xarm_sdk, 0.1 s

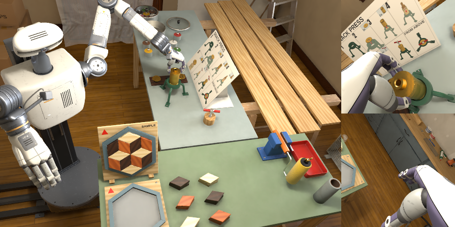R 538 -218 1281, 0 0 -100, 100 0 0, 96, tips 15 -12 123, 21 106 124, 4 106 125, -13 107 122, -28 104 102. L 222 638 996, 0 -1 -100, -41 -91 1, 52, tips 15 -10 125, 24 -77 125, 6 -76 125, -10 -40 58, -21 -41 53. Base. Camera 1053 -301 2032, -44 50 -75, 68 73 9
right.set_servo_cartesian([538.0, -217.8, 1281.3, -180.0, 0.0, 90.0])
right.set_gripper_position(850)
right.move_thumb(14.9, -12.0, 123.1)
right.move_index(21.1, 105.6, 124.2)
right.move_middle(3.9, 106.3, 125.3)
right.move_ring(-12.5, 106.7, 121.6)
right.move_little(-28.1, 104.4, 102.2)
left.set_servo_cartesian([222.2, 638.4, 995.7, 179.6, 0.1, -23.9])
left.set_gripper_position(459)
left.move_thumb(15.3, -9.6, 124.5)
left.move_index(24.5, -77.0, 125.5)
left.move_middle(6.3, -75.9, 125.2)
left.move_ring(-9.6, -40.2, 57.8)
left.move_little(-21.4, -40.6, 52.7)
base.move(0.0, 0.0, 0.0)

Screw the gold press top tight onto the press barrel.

right.set_servo_cartesian([538.0, -218.7, 1281.1, -180.0, 0.0, 90.0])
left.set_servo_cartesian([222.3, 638.5, 996.6, 180.3, -0.2, -43.9])
left.set_gripper_position(326)
left.move_thumb(16.9, -43.8, 117.6)
left.move_index(22.1, -57.9, 121.3)
left.move_middle(5.9, -57.6, 119.2)
left.move_ring(-10.5, -41.0, 57.0)
left.move_little(-21.2, -40.9, 51.8)
base.move(-0.1, -0.1, 0.0)
